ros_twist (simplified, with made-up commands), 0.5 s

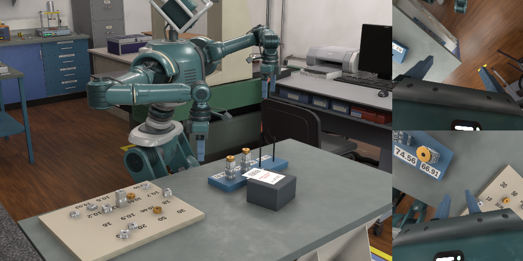R 324 -409 131, 0 0 -100, 35 -94 0, 35. L 381 169 210, 0 0 -100, 0 100 0, 110. Base. Camera 879 -1665 678, -39 86 -32, 91 41 -1

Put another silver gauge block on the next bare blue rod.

right_twist: {linear: {x: -0.114, y: -0.153, z: -0.078}, angular: {x: 0.00, y: 0.00, z: 0.64}}
right_gripper: {position: 0.035}
left_twist: {linear: {x: 0.000, y: 0.000, z: 0.000}, angular: {x: 0.00, y: 0.00, z: 0.00}}
left_gripper: {position: 0.110}
cmd_vel: {linear: {x: 0.000, y: 0.000}, angular: {z: 0.000}}
